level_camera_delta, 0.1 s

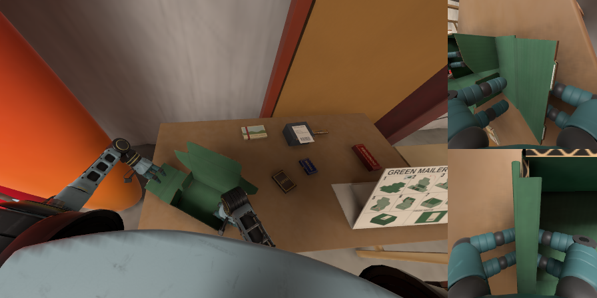R 21 699 101, -6 99 -9, -90 -1 44, 3, tips 18 -9 108, 19 11 109, -19 11 108, -19 -9 109. L -289 663 260, 60 74 -30, -66 67 33, 38, tips 18 27 112, 19 -27 112, -19 -27 111, -19 27 112. Base. Head 10 57. Camera 701, 0 84 54, 100 0 0

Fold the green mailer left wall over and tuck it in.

R500507498497500500497t500508494i500488490m500488490r500512489 L501497500499500499501t500500500i500499500m500500499r500500500 B500500500
